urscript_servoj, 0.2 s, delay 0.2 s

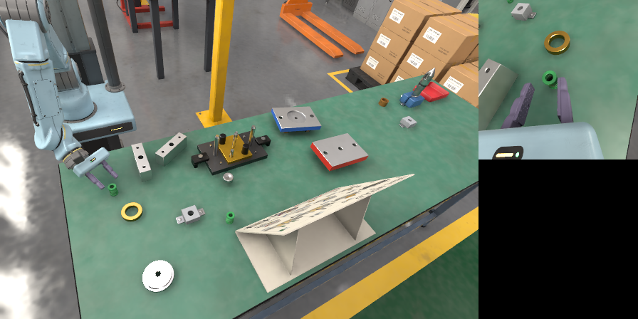R joints -1 32 -10 133 -31 -60 -146, 570 37 46, 74 44 -50, 50 -86 -1, 40. Torso joints 428. Camera 1157 94 765, -54 39 -74, 46 88 13
servoj([-0.0103, 0.5599, -0.1707, 2.3171, -0.5412, -1.0557, -2.5461])
rq_move(114)
set_torso([0.428])

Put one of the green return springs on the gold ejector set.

servoj([-0.0137, 0.5875, -0.1640, 2.3040, -0.5156, -1.0756, -2.5559])
